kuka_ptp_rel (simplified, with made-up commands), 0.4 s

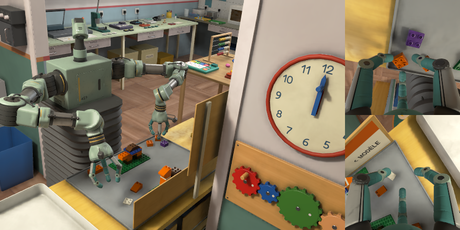R joints 103 51 -108 112 -138 82 18, 568 -275 934, 48 -6 -88, -80 -45 -40, 59, tips 0 -37 147, 33 19 147, -33 19 147. L joints 89 59 -104 134 -130 96 1, 352 257 845, 0 0 -100, 70 -72 0, 47, tips 0 32 146, 27 -16 146, -28 -16 147. Torso joints 323. Base. Camera 1359 -931 1723, -55 71 -44, 76 64 8

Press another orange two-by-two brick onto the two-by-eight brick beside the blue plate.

R: GRIP(58.9)
L: PTP_REL {A1 -1.81, A2 -0.23, A3 -0.44, A4 -0.34, A5 -1.57, A6 -1.07, A7 1.20}
